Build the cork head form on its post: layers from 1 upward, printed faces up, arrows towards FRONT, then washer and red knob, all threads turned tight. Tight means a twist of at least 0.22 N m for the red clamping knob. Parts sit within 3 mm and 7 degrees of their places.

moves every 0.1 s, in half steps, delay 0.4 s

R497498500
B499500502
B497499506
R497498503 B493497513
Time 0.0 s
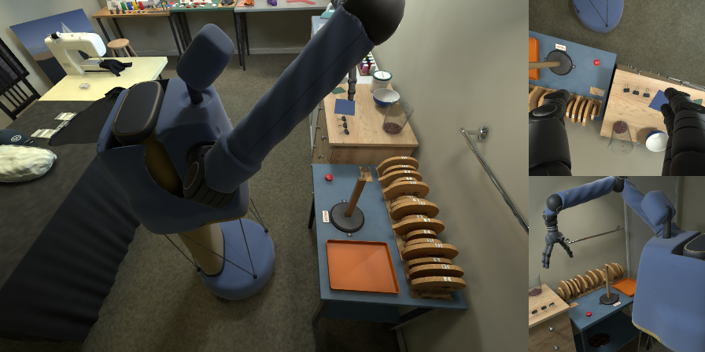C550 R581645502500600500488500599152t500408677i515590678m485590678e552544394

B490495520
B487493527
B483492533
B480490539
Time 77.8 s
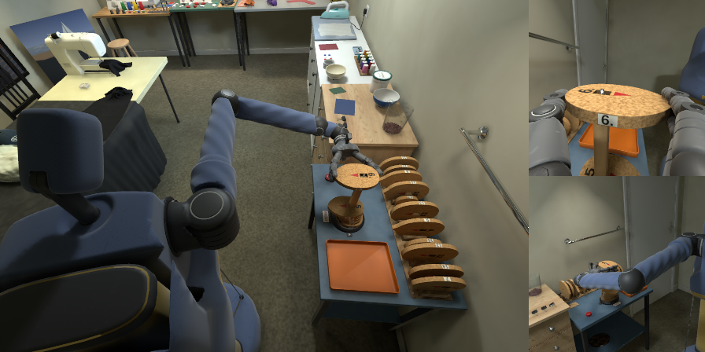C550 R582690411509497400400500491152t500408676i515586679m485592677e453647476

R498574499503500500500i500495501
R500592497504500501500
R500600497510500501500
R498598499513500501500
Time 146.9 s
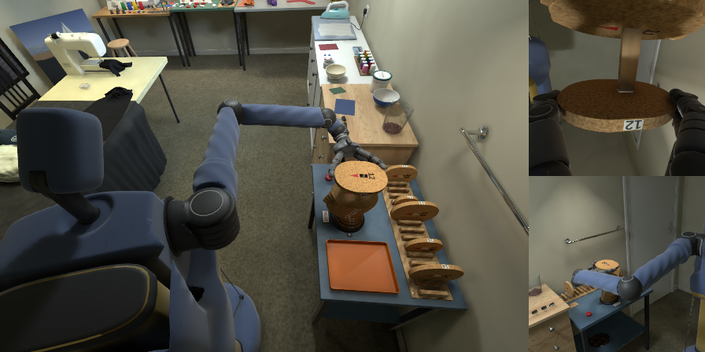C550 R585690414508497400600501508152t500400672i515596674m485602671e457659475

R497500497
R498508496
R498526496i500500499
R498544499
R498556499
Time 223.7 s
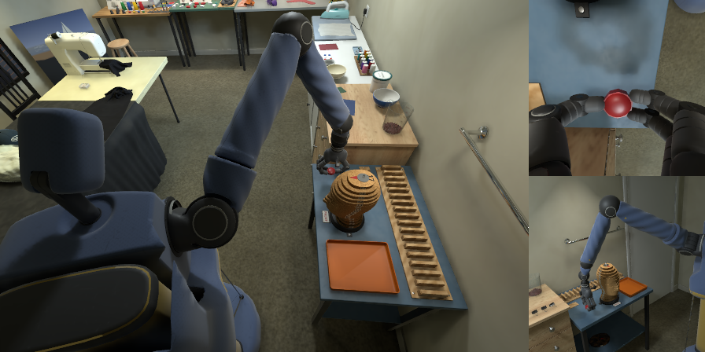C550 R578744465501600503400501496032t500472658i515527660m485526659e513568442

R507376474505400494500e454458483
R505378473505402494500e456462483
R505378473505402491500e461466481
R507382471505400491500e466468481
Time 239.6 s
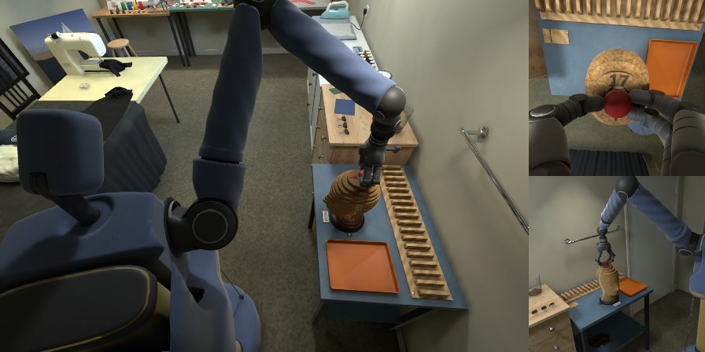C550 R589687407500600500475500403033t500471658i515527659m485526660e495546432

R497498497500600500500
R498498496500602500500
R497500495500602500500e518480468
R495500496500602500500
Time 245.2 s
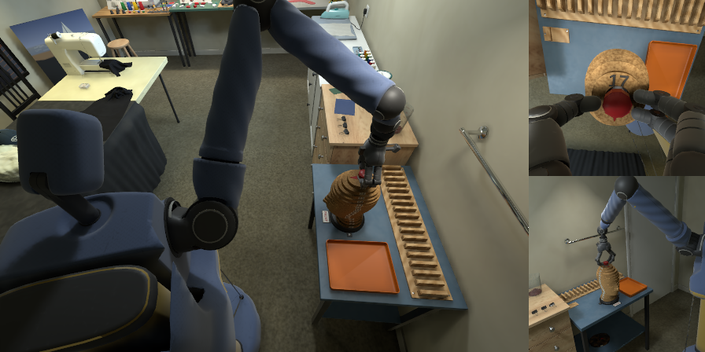C550 R589687407500600500515500401046t500465658i515534660m485534660e493552438

R498498496500398500500
R498498496500400500500
R497496497500400500500e511528518
R498496496502402501500
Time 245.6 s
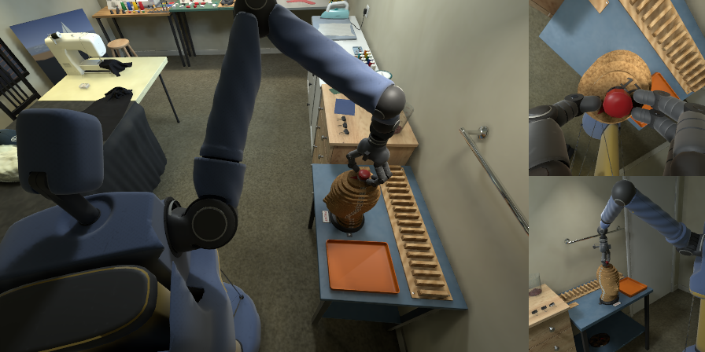C550 R589687407500600500577500437046t500465658i515534660m485534660e493557442

R498496496502428501500
R500498497500466500500
hold
hold
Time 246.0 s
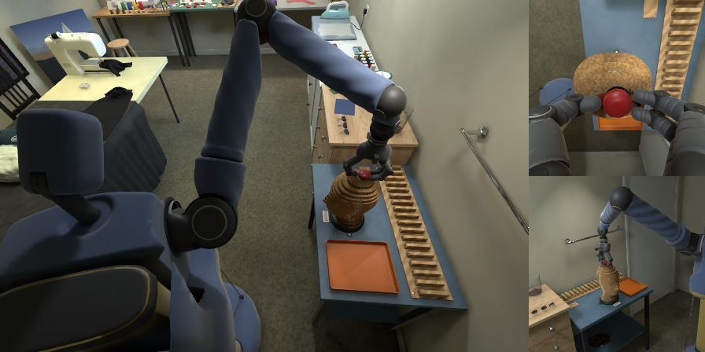C550 R589687407500600500600500505046t500465658i515534660m485534660e493562446

Rt500499500i500499500m500499500
R497496497501504498500t500508500i500491500m500491500
R497496497501508498500t500500501i500499500m500499500
R497496497500512500500t500504499i500496499m500496499
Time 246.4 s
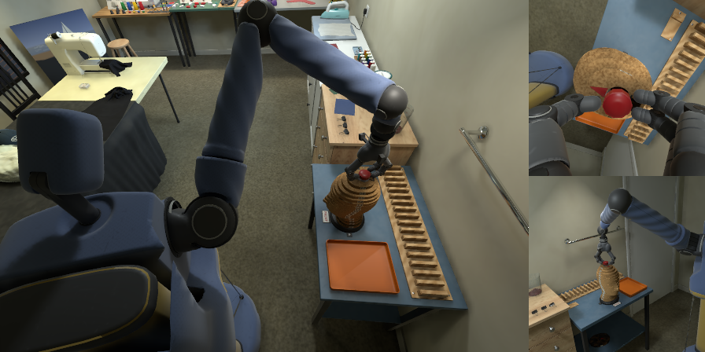C550 R589687407500600500596500528046t500465658i515534660m485534660e494564448

R498498496500520500500t500504500i500499500m500495500
R500498497500548500500i500500501m500495500e509488487
R498498499502578501500t500499500i500501500m500496500
R498496499502594501500t500500499i500499500m500500499
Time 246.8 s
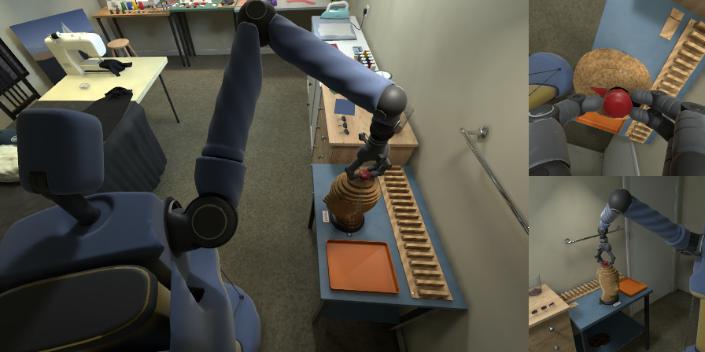C550 R589687407501600500597499525039t500468659i515530660m485530660e493563447

R498498499500600500500t500503499i500497499m500498499
R498498499498602499500t500507497i500494498m500496498e503478481
R498498499498602499500t500508497i500494498m500495498
R498498499500602500500m500494498
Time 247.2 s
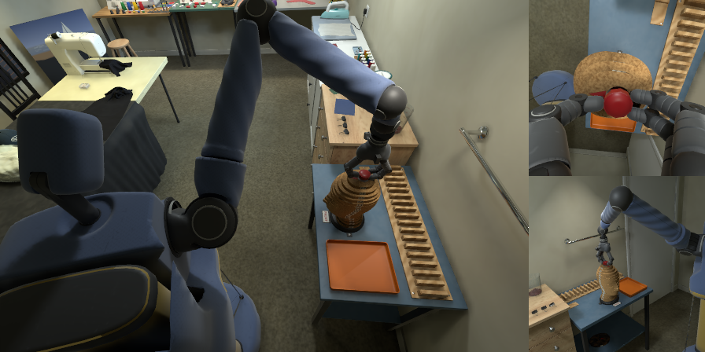C550 R589687406500600501599500484036t500469659i515530660m485527660e494559444

R500496497500602500500t500507498e510476477
R500496497500602500500
R500496497500602500500
R500498497500602500500e512476474
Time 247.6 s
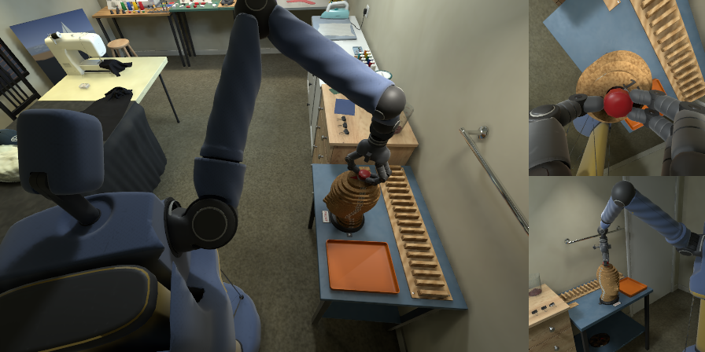C550 R589687407500600500562500422034t500471658i515528659m485526659e493554440

R501498496500602500500
R500498494500602500500
R500498494498602499500e512478474
R498498496498602499500
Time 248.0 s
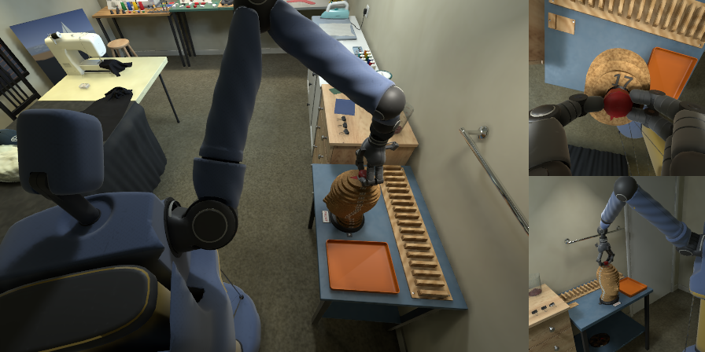C550 R589687407500600500493500400033t500471658i515527659m485526659e494548434

R497498495500602500500
R497498495500602500500e521478467
R498498493500602500500
R497498495500602500500
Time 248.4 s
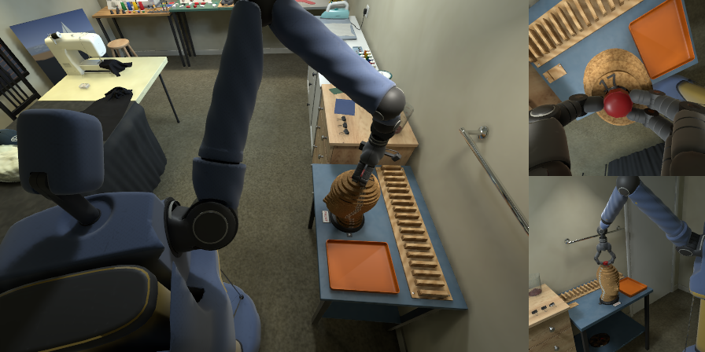C550 R589687407500600499428500431033t500471658i515527659m485526659e495542428

R497498495500602500500e520482465
R495498493500602500500
R494498495500602500500
R494498495500602500500e522482463
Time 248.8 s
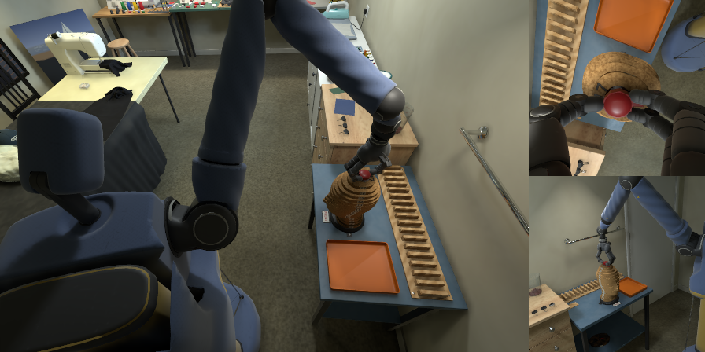C550 R590687407500600499400500497033t500471658i515527659m485526659e497536421

R494500495500602500500e526480459
R494500495500602500500e524482460
R493500496500600500500e523486464
R494500498500600500500e523486464
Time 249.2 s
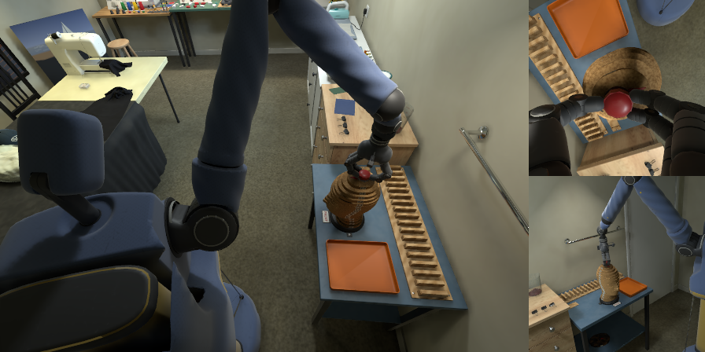C550 R590687407499600499425500566033t500471658i515527659m485526659e499531413

R494500498500602500500
R493500499500600500500
R493500499500598500500e523490464
R496500499500572500500
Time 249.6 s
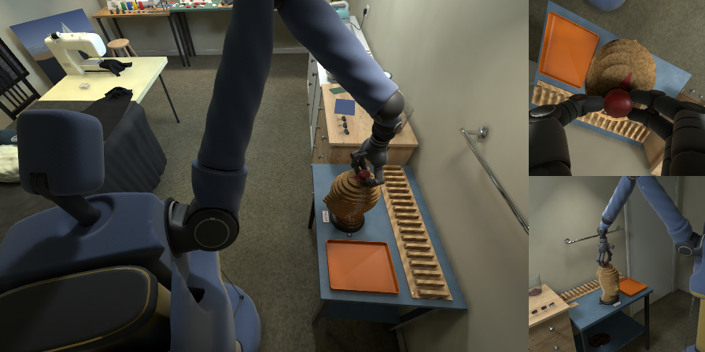C550 R590687406499600500488500599033t500471658i515527659m485526659e502527404

R496500499501534498500
hold
hold
R498498499500500500500
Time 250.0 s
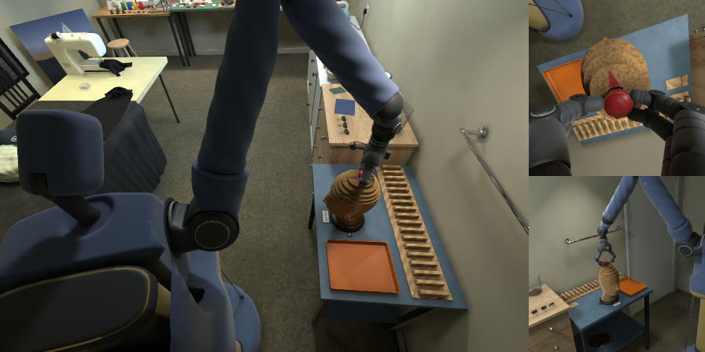C550 R589687406499600500556500583033t500471658i515527659m485526659e505523396

hold
hold
hold
R497496497500500500500
